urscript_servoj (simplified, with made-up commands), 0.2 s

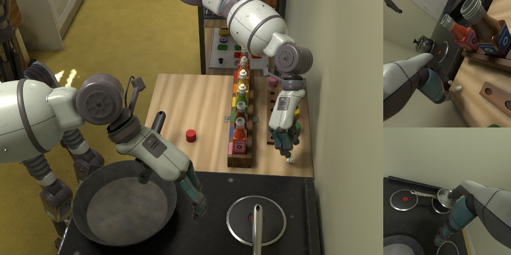R joints 100 49 -84 94 -116 71 -132, 805 -245 324, 0 0 -100, 100 0 0, 119, tips 21 -14 152, 30 130 154, 6 130 155. L joints 80 36 -77 60 108 -52 -85, 883 215 76, 37 1 -93, -4 100 0, 20, tips 21 -30 153, 23 -86 155, 9 -54 93. Torso joints 555. Base. Camera 1191 -673 1084, -42 56 -71, 83 55 -5
right: servoj([1.7529, 0.8614, -1.4577, 1.6487, -2.0266, 1.2368, -2.3002])
right: rq_move(0)
right: set_thumb([0.021, -0.014, 0.152])
right: set_index([0.030, 0.130, 0.154])
right: set_middle([0.006, 0.130, 0.155])
left: servoj([1.3939, 0.6313, -1.3426, 1.0454, 1.8797, -0.9091, -1.4871])
left: rq_move(213)
left: set_thumb([0.021, -0.030, 0.153])
left: set_index([0.023, -0.086, 0.155])
left: set_middle([0.009, -0.054, 0.093])
set_torso([0.555])
set_base([0.000, 0.000, 0.0000])

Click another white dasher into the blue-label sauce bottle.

right: servoj([1.7501, 0.8616, -1.4587, 1.6475, -2.0261, 1.2347, -2.3007])
left: servoj([1.3574, 0.6148, -1.3192, 1.0092, 1.9030, -0.9117, -1.6178])
left: rq_move(212)
left: set_index([0.022, -0.086, 0.155])
set_torso([0.556])
